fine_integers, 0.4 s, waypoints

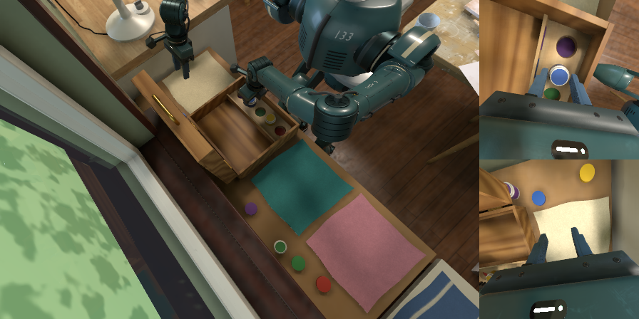R 470 -320 156, 25 0 -97, 2 -100 1, 46. L 322 -111 56, 2 -26 -97, -100 -8 0, 43. Base. Camera 635 324 829, -14 -33 -93, -77 63 -10
46955,-31965,15577,31119,291,3950,4626,32249,-11127,5626,21689,-20016,2838,4298,0,0,0

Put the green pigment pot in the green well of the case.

46954,-31964,15579,31119,290,3951,4626,32374,-11118,9606,21687,-20022,2822,4298,-13,-6,1
